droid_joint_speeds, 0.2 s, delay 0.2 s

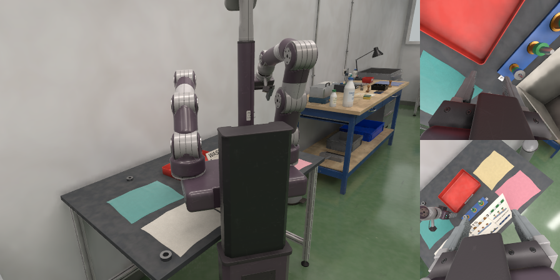R joints 1 -19 -12 134 1 44 -1, 350 -190 468, 54 1 -84, 0 -100 -1, 94. L joints -9 34 19 104 4 21 -22, 438 124 120, 3 -3 -100, -47 -88 1, 59. Torso joints 806. Base. Camera -941 287 761, 92 -17 -34, -20 -98 -4

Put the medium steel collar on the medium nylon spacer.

[0.00, 0.00, 0.00, 0.00, 0.00, 0.00, 0.00, 0.00, 0.43, 0.14, -0.07, -0.24, 0.04, 0.11, 0.03, 0.37, 0.000, 0.000, 0.000, 0.00]
